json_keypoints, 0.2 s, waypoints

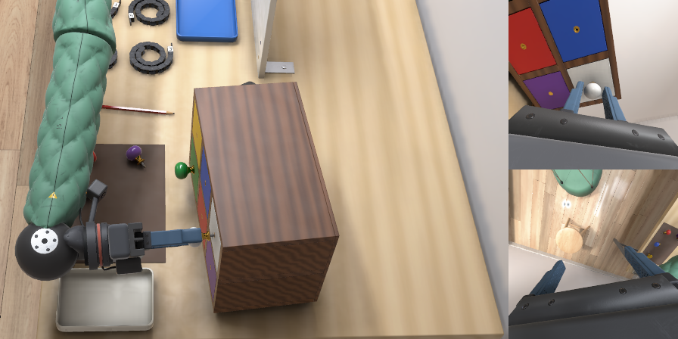R 541 47 399, 0 0 -100, 0 100 0, 110. L 984 462 166, 47 88 0, 41 -22 88, 36. Camera 1497 42 1222, -42 43 -80, 61 79 10
{"right": {"points": [541.4, 47.7, 519.4, 541.2, -17.5, 399.5, 541.1, 112.5, 399.2]}, "left": {"points": [927.6, 355.9, 166.5, 995.6, 455.6, 190.8, 972.6, 467.8, 141.6]}}

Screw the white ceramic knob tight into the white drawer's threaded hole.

{"right": {"points": [541.2, 47.7, 519.5, 541.1, -17.4, 399.6, 541.1, 112.6, 399.4]}, "left": {"points": [927.4, 356.4, 165.7, 983.0, 462.7, 193.7, 984.8, 461.8, 138.2]}}
